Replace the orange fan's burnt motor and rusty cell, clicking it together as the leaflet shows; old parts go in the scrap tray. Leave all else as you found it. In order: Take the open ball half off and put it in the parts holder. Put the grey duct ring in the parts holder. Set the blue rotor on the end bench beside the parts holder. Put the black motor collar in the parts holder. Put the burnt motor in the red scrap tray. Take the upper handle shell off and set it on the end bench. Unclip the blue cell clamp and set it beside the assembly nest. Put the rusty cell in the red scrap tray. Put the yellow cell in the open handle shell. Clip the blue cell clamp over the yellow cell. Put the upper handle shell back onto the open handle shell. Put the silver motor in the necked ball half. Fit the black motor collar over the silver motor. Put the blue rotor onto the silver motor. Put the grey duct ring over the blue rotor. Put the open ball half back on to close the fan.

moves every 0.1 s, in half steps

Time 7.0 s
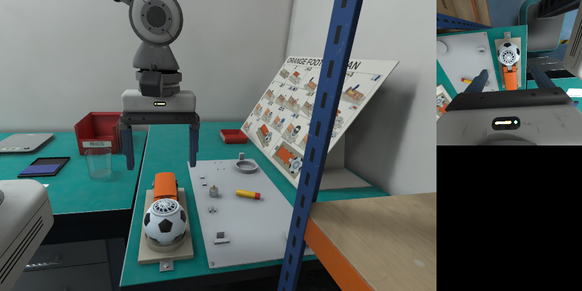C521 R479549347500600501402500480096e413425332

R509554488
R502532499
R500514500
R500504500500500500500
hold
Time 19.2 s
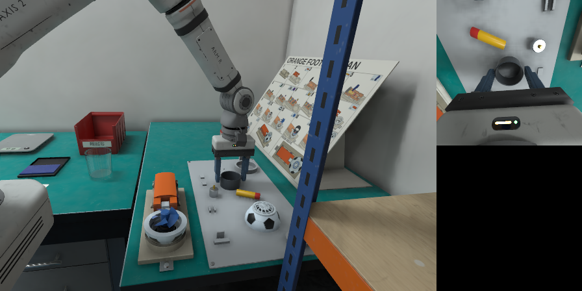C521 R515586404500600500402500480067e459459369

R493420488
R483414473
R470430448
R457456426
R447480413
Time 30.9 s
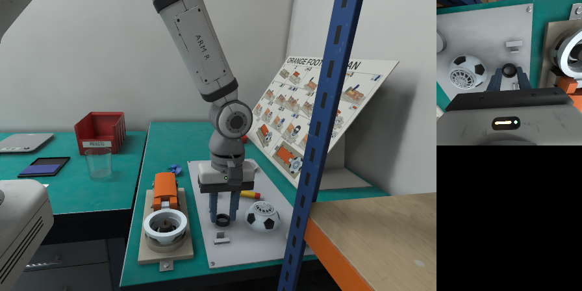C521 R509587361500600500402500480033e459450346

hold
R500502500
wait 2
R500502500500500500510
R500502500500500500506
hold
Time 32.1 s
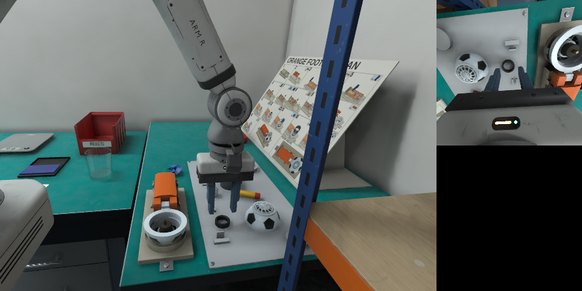C521 R508581360500600500402500480039e454445345

R438436468
R417464457
R407490452
R409504451
R425516462
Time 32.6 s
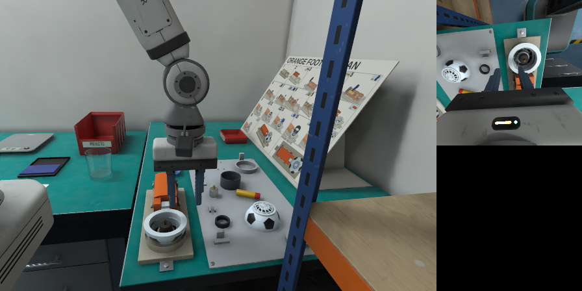C521 R487570349500600500402500480039e437433338

R452528475
R478530488
R492522495
R497512499
hold
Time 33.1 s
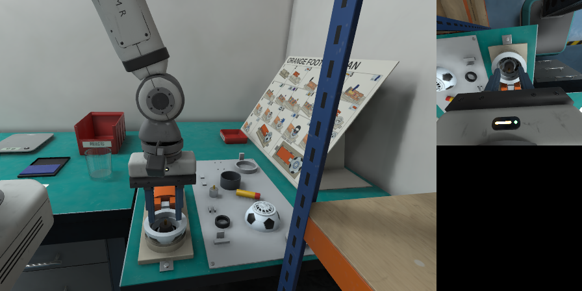C521 R480576345500600500402500480039e439434337

hold
hold
R500500500500500500490
R500504500
R500508500
R500510500
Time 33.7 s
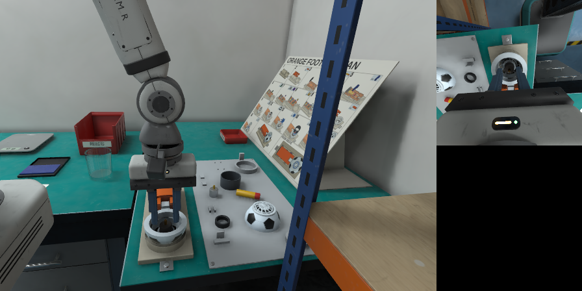C521 R480577345500600500402500480029e440435337

R500510500
R500510500
R500510500
R500510500
R500510500
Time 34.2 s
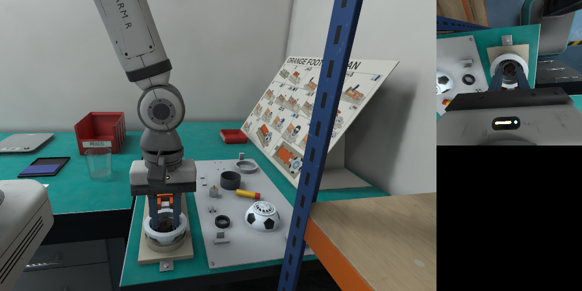C521 R480580345500600500402500480029e442436338

hold
hold
hold
R500500500500500500471
hold
hold
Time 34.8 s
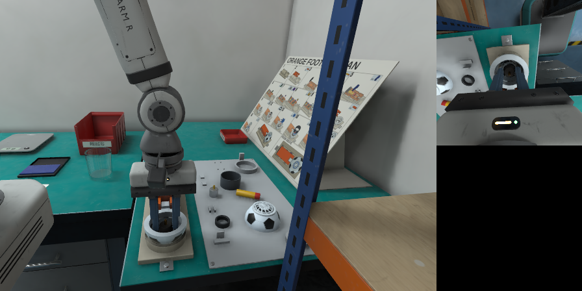C521 R480580345500600500402500480024e443437338

hold
hold
hold
R498492501
R498478501
R501460502500498500500
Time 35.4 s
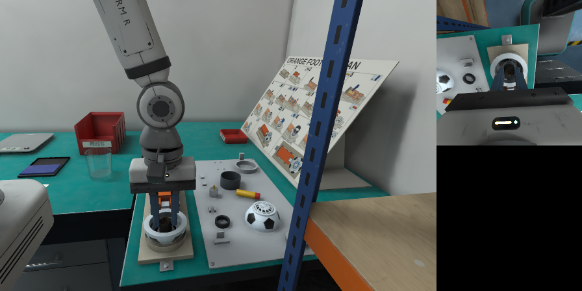C521 R480578345500600500402500480023e441435337

R503442505500496500500
R507438524503488498500
R515448554504478495500
R524468581506470494500
R530486599507464493500
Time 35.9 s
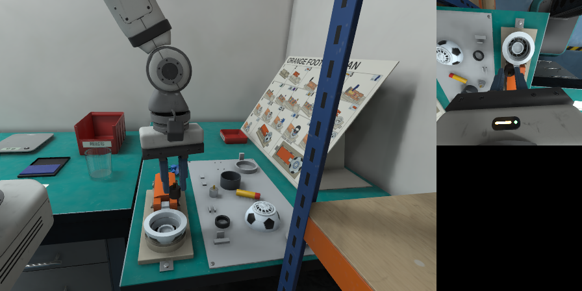C521 R484565358503600503407504463023e430431339

R533496604509462492500
R532500605508462490500
R533500607508464490500
R531500608508464490500
R533500607507464489500
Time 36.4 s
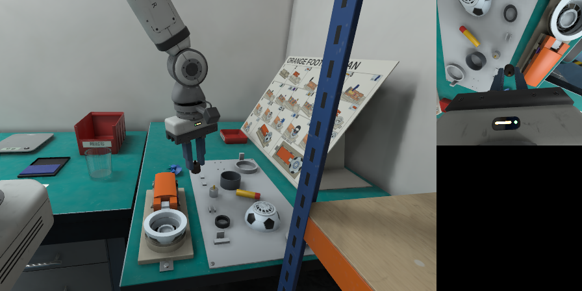C521 R492565385509599511425514435023e435434349

R533500607507464489500
R533500607507462489500
R533500607506462487500
R533500607505464485500
R534500608505464485500
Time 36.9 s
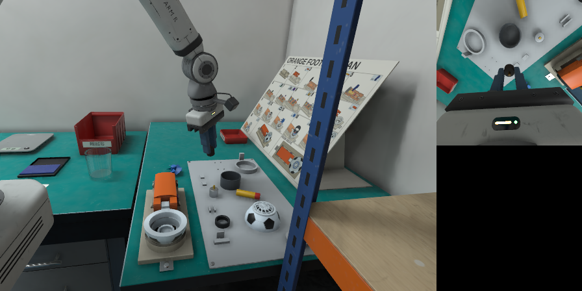C521 R500565413514597519452524416023e439441361

R533500607505464485500
R534498606505464485500
R532498605504466483500
R533498607504466483500
R533500607503466482500
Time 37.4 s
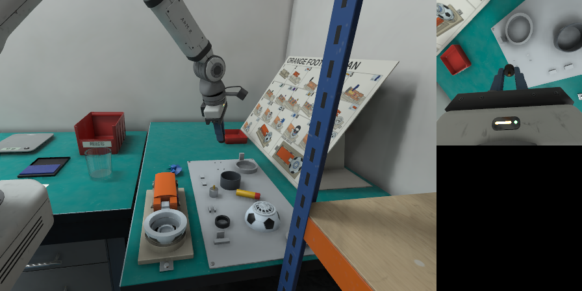C521 R508565441520594527485531406023e444449374

R534500606503466482500
R533498604501466483500
R533498604500466481500
R533498607502466480500
R533500607502466480500
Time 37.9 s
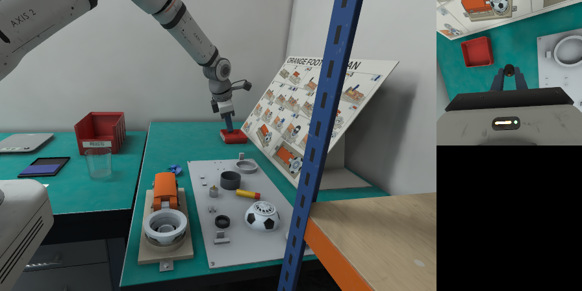C521 R516564469525590535519531407023e448463387

R533498604501466478500
R533498604501468478500
R532502605501468478500
R533508604498468478500
R533522595498470478500
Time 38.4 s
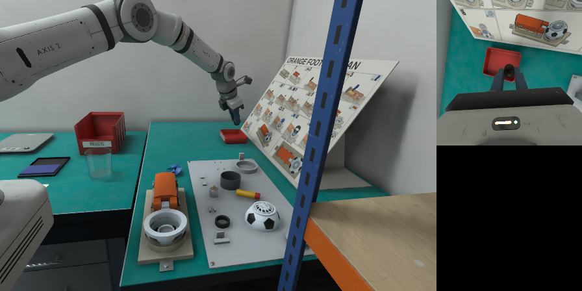C521 R525565496530586542551523417023e452484400

R528540579499472479500
R519548554501478483500
R510544527500486488500
R504528507
hold
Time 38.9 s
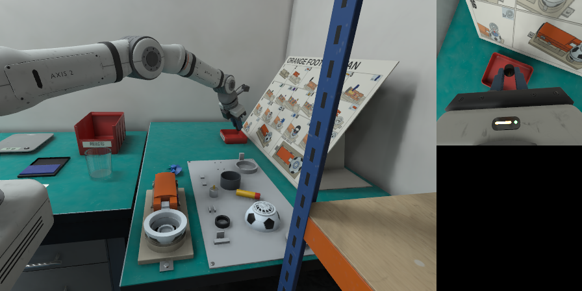C521 R528575505533583545564516424023e454505406

R502502499
hold
hold
R500518496
R498536492
R499544494
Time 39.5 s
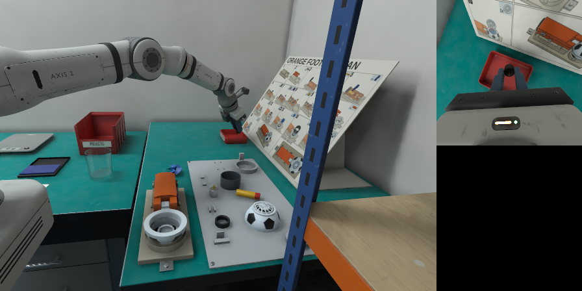C521 R527579505533583545563516424023e454505406

R499536498
R500524500
R500514500
R500506500
hold
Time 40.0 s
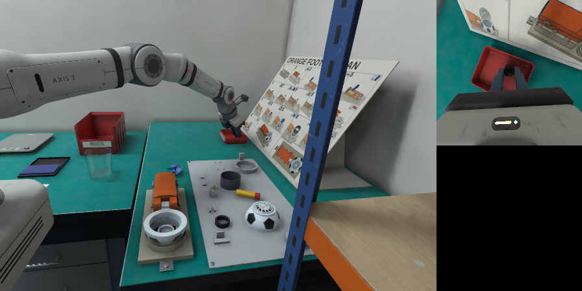C521 R527585504533583545563516424023e454509407

hold
hold
R500498500500500500510
R500498500500500500508
hold
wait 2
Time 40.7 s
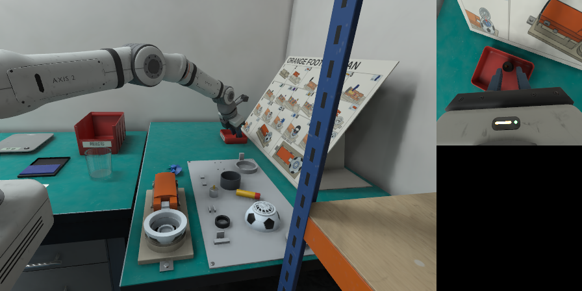C521 R527585505533583545563516424031e454509407

hold
R499482498
R499448498501502502500
R499416494502512508500
R494406483503522517500
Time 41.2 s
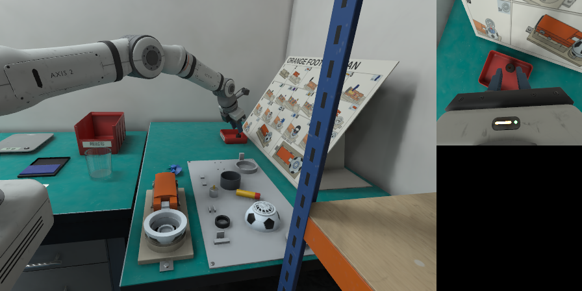C521 R527575504533583545560518423031e454503406

R485416464502530522500
R477432444502532522500
R470456425502532522500
R464480412500534523500
R463496405500534523500
